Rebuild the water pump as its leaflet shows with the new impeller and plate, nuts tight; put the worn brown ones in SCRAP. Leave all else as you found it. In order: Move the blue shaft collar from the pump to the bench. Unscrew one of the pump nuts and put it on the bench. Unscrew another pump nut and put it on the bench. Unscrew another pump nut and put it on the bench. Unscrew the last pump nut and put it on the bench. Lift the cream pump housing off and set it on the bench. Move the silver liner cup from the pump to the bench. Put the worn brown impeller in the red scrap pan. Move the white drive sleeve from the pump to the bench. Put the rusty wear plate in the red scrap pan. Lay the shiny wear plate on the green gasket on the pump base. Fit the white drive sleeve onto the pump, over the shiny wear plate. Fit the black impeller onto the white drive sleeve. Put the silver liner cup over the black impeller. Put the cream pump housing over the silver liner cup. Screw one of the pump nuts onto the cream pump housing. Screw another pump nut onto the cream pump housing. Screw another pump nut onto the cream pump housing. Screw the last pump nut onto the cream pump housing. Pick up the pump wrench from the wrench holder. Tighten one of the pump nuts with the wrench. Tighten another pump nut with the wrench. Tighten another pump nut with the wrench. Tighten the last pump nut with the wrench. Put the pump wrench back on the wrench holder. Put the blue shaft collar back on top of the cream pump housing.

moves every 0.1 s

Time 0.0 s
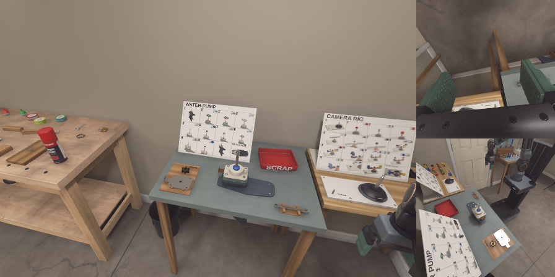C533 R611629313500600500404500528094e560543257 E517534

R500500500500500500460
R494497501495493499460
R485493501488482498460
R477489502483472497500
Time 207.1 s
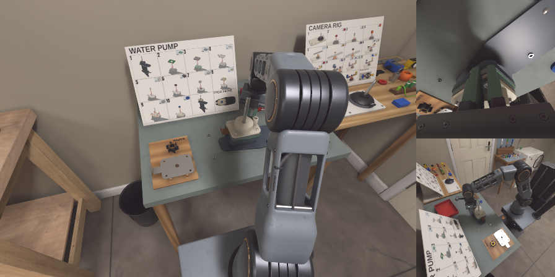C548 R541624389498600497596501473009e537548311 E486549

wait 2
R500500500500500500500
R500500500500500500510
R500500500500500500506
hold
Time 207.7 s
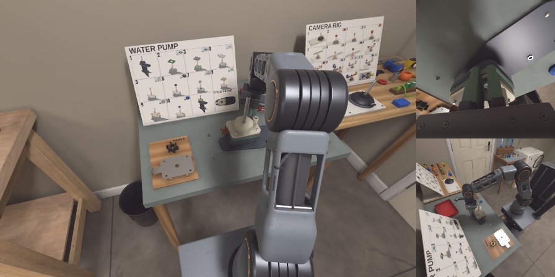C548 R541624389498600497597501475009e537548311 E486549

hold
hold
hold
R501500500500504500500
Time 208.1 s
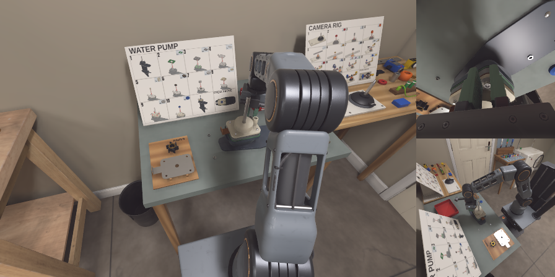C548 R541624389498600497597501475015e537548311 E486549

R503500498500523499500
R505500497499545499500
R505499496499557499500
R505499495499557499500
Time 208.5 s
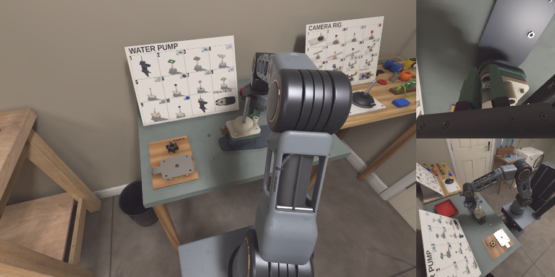C548 R543624388498600497563500422015e537547310 E486549

R504500495499546499500
R502500496499532499485
R501500498499517499500
hold
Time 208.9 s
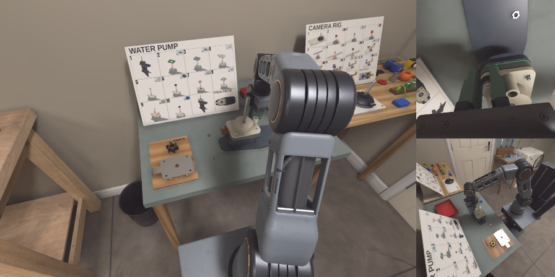C548 R544624387498600497527498404011e538546309 E486549

R500500500
hold
hold
R499500501500496500500
R498500503501476501500
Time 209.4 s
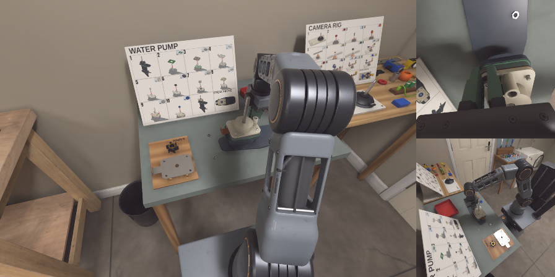C548 R544624387498600497529498404009e537546309 E486549

R497500505501455501500
R495500506501444502500
R494500505501444502500
R495500503502454502500
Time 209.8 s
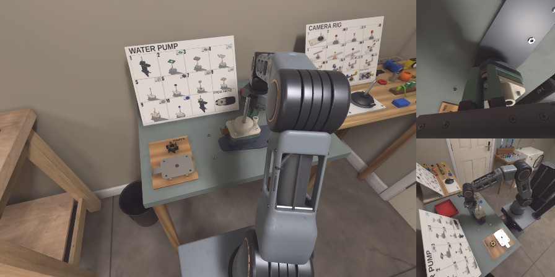C548 R542624389498600497585500448009e537547311 E486549

R496500502502468501510
R498500501501483501506
hold
hold
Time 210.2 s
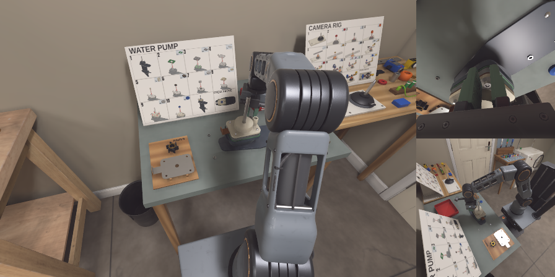C548 R541624389498600497597501476019e537547311 E486549

R501500500500504500500
R503500498499524499500
R505500497499545499500
R506500496499557499500
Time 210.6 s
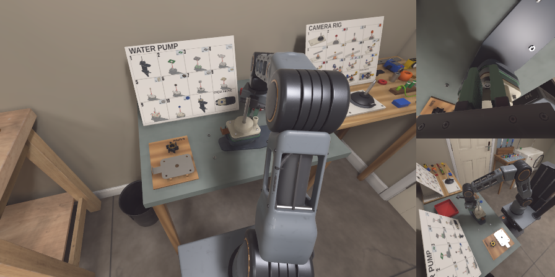C548 R542624389498600497584500446015e537547311 E486549

R505500495499557499500
R503500495499546499500
R502500496499532499485
R501500498499517499500
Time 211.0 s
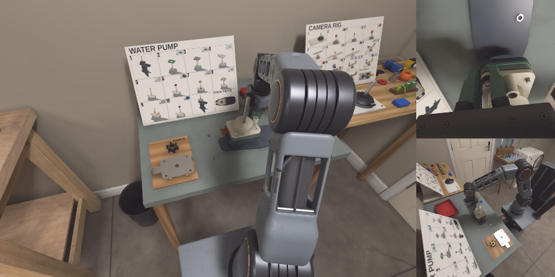C548 R544624387498600498532499405015e538546309 E486549

hold
hold
hold
hold
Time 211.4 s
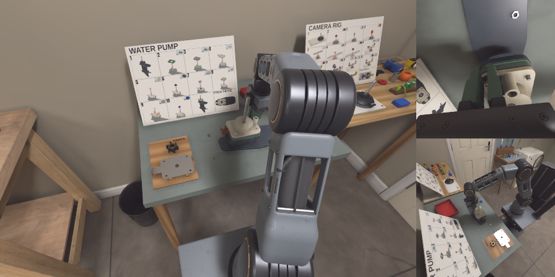C548 R544624387498600497527498404009e537546309 E486549

R500500501500496500500
R498500503501477501500
R497500505501455501500
R495500506501443502500
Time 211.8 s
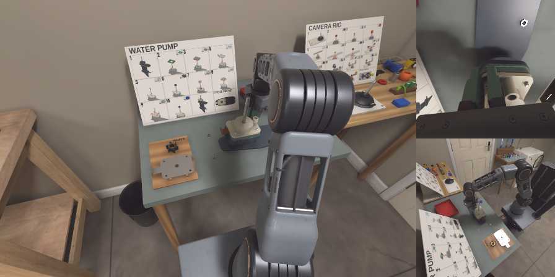C548 R543624388498600497557499418009e537547310 E486549

R494500505501443502500
R495500503501455502500
R496500502502468501510
R498500501501483501506
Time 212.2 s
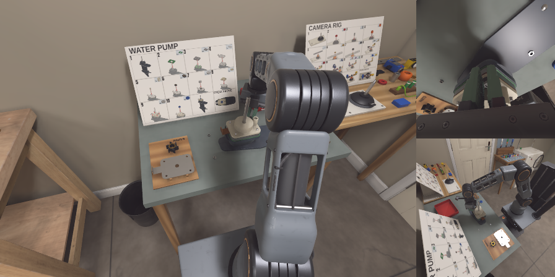C548 R541624389498600497596501471009e537547311 E486549

hold
hold
hold
hold
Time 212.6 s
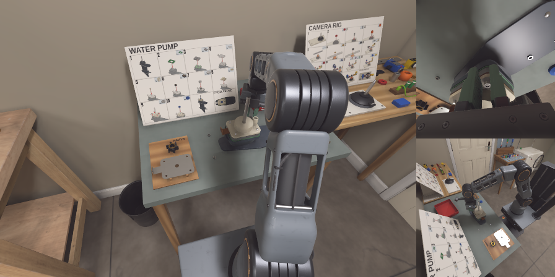C548 R541624389498600497597501475015e537548311 E486549

R501500500500504500500
R503500498500524499500
R505500497499545499500
R505500496499556499500
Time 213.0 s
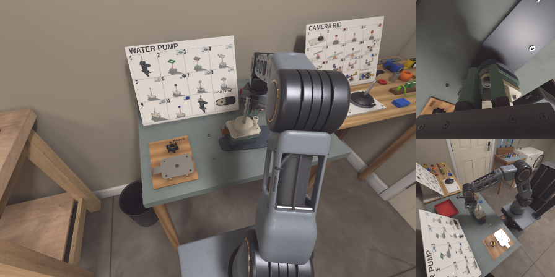C548 R542624389498600497584500446015e537547311 E486549

R505500495499557499500
R504500495499546499500
R502499496499532499485
R501500498499517499500
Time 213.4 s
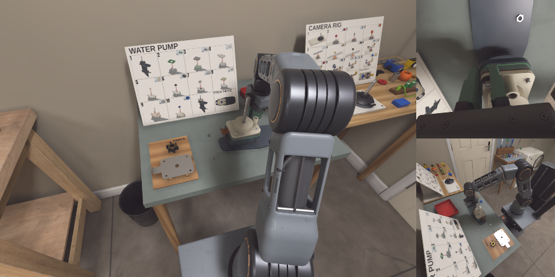C548 R544624387498600498532499405015e538546309 E486549

hold
R500500500
hold
hold
